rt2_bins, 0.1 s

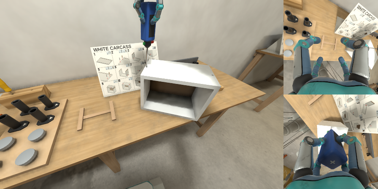R 551 -152 399, 3 2 -100, 35 -94 -1, 34, tips 0 -23 121, 27 0 122, 0 25 122, -21 0 121. L 466 279 386, 52 -24 -82, 75 -33 57, 70, tips 0 41 123, 42 0 123, 0 -42 123, -41 0 123. Base. Head -15 42. Camera 155 -21 426, 72 -19 -67, -26 -97 0

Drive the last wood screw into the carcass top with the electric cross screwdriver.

0 128 128 128 128 128 128 215 128 128 128 128 128 128 128 128 128 128 128 128 128 128 128 128 128 128 113 128 128 128 128 128 128 128 128 128 128 128 128 128 128 128 128 128
